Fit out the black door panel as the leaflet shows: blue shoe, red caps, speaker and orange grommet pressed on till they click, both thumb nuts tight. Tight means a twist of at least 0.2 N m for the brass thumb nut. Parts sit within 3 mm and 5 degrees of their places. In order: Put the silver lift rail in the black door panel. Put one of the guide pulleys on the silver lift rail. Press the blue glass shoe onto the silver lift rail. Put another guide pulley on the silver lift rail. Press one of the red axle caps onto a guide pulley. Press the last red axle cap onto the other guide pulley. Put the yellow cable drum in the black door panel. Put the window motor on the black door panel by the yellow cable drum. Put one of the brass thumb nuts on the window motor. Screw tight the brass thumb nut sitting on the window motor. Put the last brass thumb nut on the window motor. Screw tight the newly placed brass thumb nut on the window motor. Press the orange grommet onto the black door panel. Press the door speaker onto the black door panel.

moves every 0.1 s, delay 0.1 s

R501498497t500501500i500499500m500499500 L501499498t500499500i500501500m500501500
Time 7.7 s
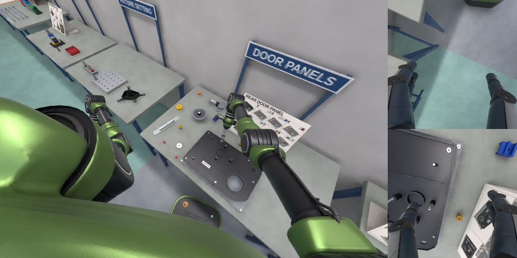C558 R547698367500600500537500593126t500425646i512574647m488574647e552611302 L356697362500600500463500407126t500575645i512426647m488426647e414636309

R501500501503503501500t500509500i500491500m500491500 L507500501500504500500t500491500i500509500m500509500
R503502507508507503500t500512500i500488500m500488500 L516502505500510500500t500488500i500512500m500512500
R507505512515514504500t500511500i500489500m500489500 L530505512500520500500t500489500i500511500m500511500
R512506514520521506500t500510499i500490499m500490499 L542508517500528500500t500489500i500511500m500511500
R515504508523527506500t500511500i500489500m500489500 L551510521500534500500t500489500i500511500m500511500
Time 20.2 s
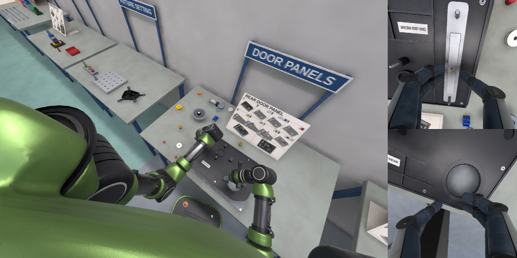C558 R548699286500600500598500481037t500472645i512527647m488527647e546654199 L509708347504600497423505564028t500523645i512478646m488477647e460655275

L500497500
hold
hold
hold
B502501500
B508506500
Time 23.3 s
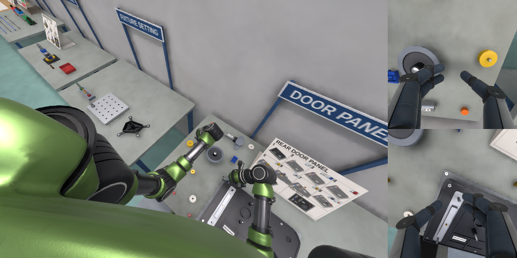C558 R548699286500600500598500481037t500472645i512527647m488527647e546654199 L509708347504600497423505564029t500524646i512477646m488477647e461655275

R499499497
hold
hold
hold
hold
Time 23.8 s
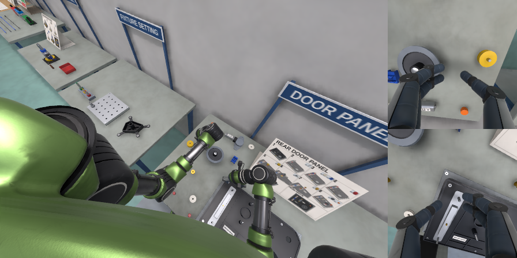C558 R548699286500600500598500481037t500472645i512527647m488527647e546654200 L509707347504600497423505564029t500524646i512477646m488477647e461655275

R499488499501500500500t500494500i500506500m500506500 L496489498t500499500m500501500
R499474499503500499500 L491479493t500493498i500504499m500505499
R499454499506500498500 L474473483501499501500t500497500i500503500m500503500
R499441502509498496500 L457473471501498502500t500493498i500506499m500506499
R500440518514490494500 L441475462501497502500t500501501i500500501m500500501
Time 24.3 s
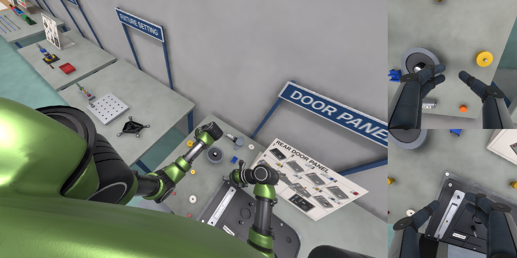C558 R548690286501600504598500481048t500467645i512532647m488532647e546653198 L505702344504600498423505564023t500520645i512480646m488480646e456656270

R501449537517481492500 L434476457501497502500
R502472557519473491500 L434477457501497502500t500503501m500498500
R503494570519468489500 L438479460501497503500
R504510577517465488500 L450482468
R504516579516464486500 L462487476
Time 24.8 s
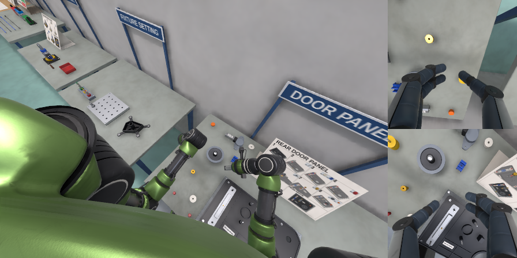C558 R549677309508595531598487514049t500467645i512533647m488533647e550656216 L479691327501600500420501560024t500521645i512480647m488480646e440655251

R504517579513464484500 L478492485
R504518579511464481500 L489496492500499501500
R504520577509462479500
R504522574507459478500
R503524564505456478500
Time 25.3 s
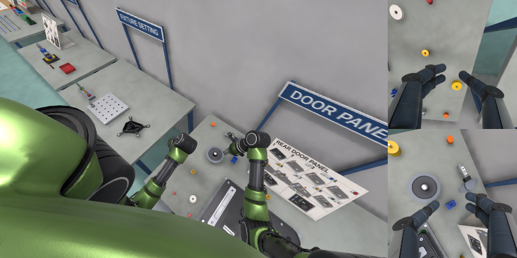C558 R551683338509587548576463553049t500467645i512533647m488533647e553654241 L473690324500600500420500560024t500521645i512480647m488480646e436654246

R503525553503455479500
R503525540501453480500
R503526529499453482500
R503526518496451485500
R502526510493451488500
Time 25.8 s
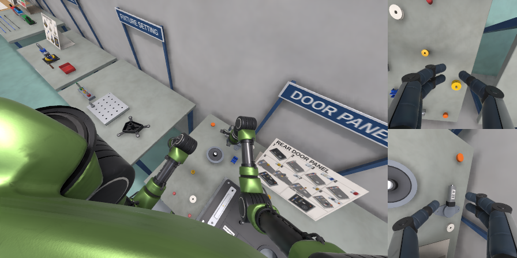C558 R552694358499584554518447583049t500467645i512533647m488533647e553649258 L473690323500600500420500560024t500521645i512480647m488480646e436654246

R502526506490449490500
R502526504488449492500
R503525504487448493500
R505524503488448493500
R510522502491447493500
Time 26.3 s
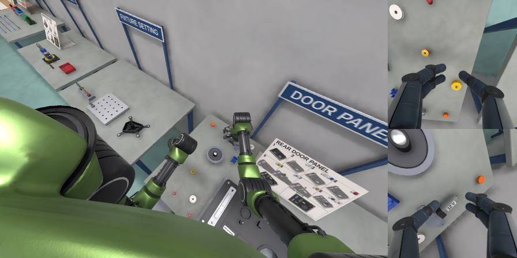C558 R552705360478592533452461579049t500467645i512533647m488533647e553642271 L473690323500600500420500560024t500521645i512480647m488480646e436654246

R517520499493447494500
R527517497495447493500
R537514495497447493500
R548511493498448490500
R557507491500448488500
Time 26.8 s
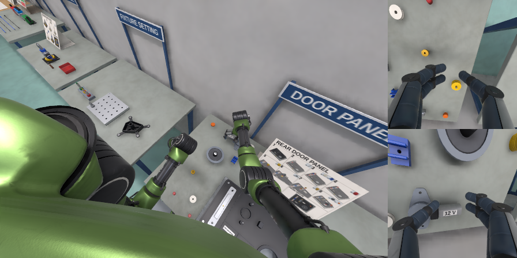C558 R564713360474596503406474520049t500467645i512533647m488533647e555639276 L473690323500600500420500560024t500521645i512480647m488480646e436654246

R564504488502449486500
R570502487504450485500
R571501486507452485500
R567501487508456486500
R550505489507467490500
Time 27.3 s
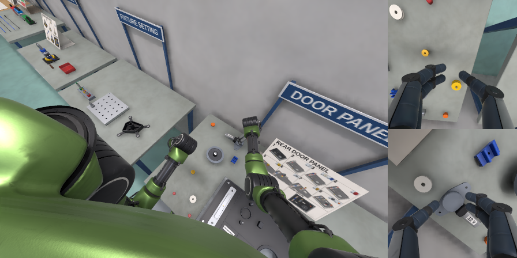C558 R591715355494600496412492454049t500467645i512533647m488533647e561645266 L473690323500600500420500560024t500521645i512480647m488480646e436654246

R531510492505480493500
R514511496503490497500
R505508498
R502504499
hold
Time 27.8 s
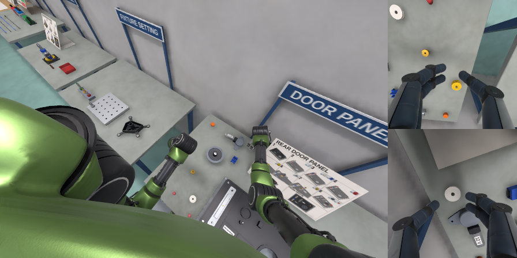C558 R599718354500600499422499438049t500467645i512533647m488533647e562647261 L473690323500600500420500560024t500521645i512480647m488480646e436654246

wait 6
R499499499 L499500499
hold
hold
hold
R499509499
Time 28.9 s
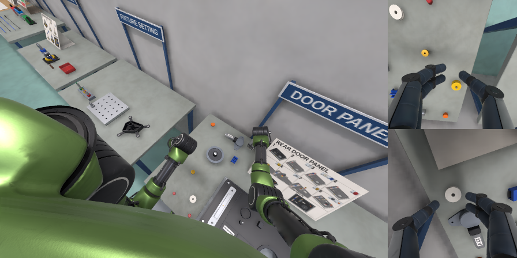C558 R599718354500600500422500438049t500467645i512533647m488533647e562647261 L473690323500600500420500560024t500521645i512480647m488480646e436654246

R499519498501500499500
R499527498
R499528498
R499520499
hold
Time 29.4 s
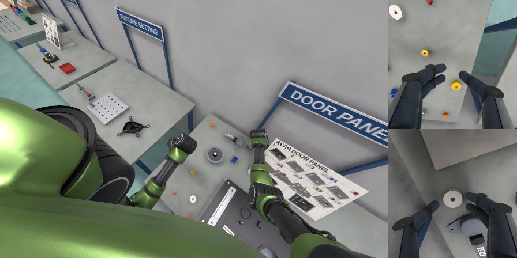C558 R599727353500600500422500438049t500467645i512533647m488533647e562646262 L473690323500600500420500560024t500521645i512480647m488480646e436654246

hold
R500500499
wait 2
Rt500505500i500495500m500495500
L500500499
Rt500505500m500495500
